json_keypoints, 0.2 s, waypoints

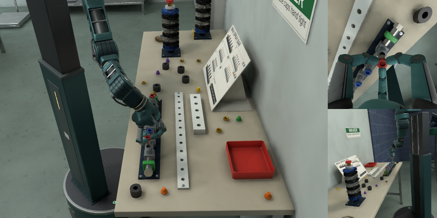R -65 -537 118, 0 0 -100, -81 59 0, 19, tips 0 -18 135, 15 9 135, -16 9 136. Base. Camera -594 -1270 895, 52 63 -58, 75 -66 -3
{"arm": {"points": [-65.4, -536.3, 237.8, -49.4, -548.4, 117.9, -81.0, -525.5, 117.7], "thumb": [0.0, -17.9, 135.3], "index": [15.0, 8.7, 135.5], "middle": [-15.7, 9.1, 135.5]}, "base": [0.0, 0.0, 0.000]}

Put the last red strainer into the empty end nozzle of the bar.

{"arm": {"points": [-64.8, -537.3, 231.7, -54.7, -545.1, 111.7, -74.5, -530.6, 111.6], "thumb": [0.0, -14.2, 132.9], "index": [7.0, 5.7, 130.5], "middle": [-7.8, 6.1, 131.2]}, "base": [-0.2, 0.0, 0.000]}
